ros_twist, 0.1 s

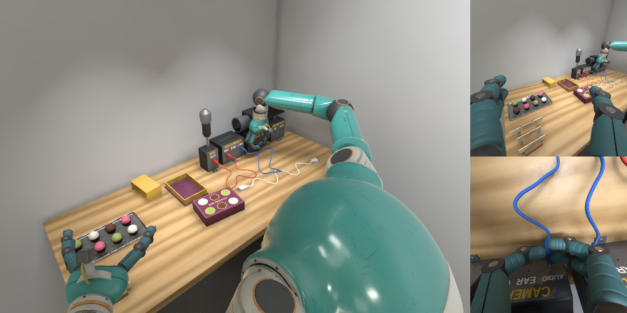R 538 -454 45, 8 -2 -100, 29 96 1, 3, tips 0 -12 129, 12 6 131, -12 10 131. L 358 301 257, 77 -63 -7, -64 -77 -8, 126, tips 0 75 145, 12 -74 147, -12 -74 147. Base. Camera -73 439 669, 54 -65 -53, -78 -63 -2

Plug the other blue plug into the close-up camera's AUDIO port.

right_twist: {linear: {x: 0.021, y: 0.003, z: 0.002}, angular: {x: 0.00, y: 0.00, z: 0.00}}
right_gripper: {position: 0.000}
right_thumb: {thumb_x: 0.000, thumb_y: 0.000, thumb_z: 0.000}
right_index: {index_x: 0.000, index_y: 0.000, index_z: 0.000}
right_middle: {middle_x: 0.000, middle_y: 0.000, middle_z: 0.000}
left_twist: {linear: {x: 0.000, y: 0.000, z: 0.000}, angular: {x: 0.00, y: 0.00, z: 0.00}}
left_gripper: {position: 0.126}
left_thumb: {thumb_x: 0.000, thumb_y: 0.000, thumb_z: 0.000}
left_index: {index_x: 0.000, index_y: 0.000, index_z: 0.000}
left_middle: {middle_x: 0.000, middle_y: 0.000, middle_z: 0.000}
cmd_vel: {linear: {x: 0.000, y: 0.000}, angular: {z: 0.00}}
